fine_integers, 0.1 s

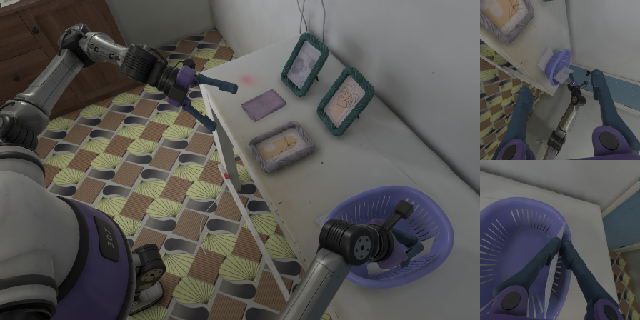R 774 -341 158, 77 -16 -62, -14 -99 9, 1. L 544 95 294, 66 -57 -50, 60 0 80, 100. Camera 414 -456 865, 15 56 -81, 91 -41 -11
77441,-34070,15758,27080,-1281,12893,94,54424,9461,29359,17006,12409,2747,10000

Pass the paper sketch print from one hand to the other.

77436,-34065,15741,27083,-1291,12896,0,54380,9441,29380,17082,12316,2801,10000
